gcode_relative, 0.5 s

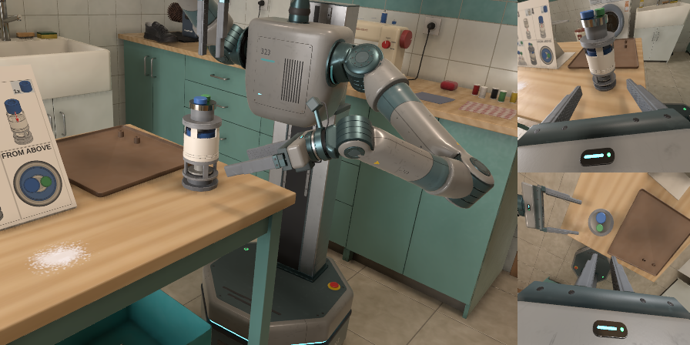R 496 20 298, 0 0 -100, 23 -97 0, 31. L 552 164 81, 17 -90 -41, -98 -18 0, 108. Base. Camera 1386 708 473, -79 -47 -38, -54 84 8

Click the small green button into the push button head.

T2 G91 G1 X0.0 Y-0.3 Z1.7
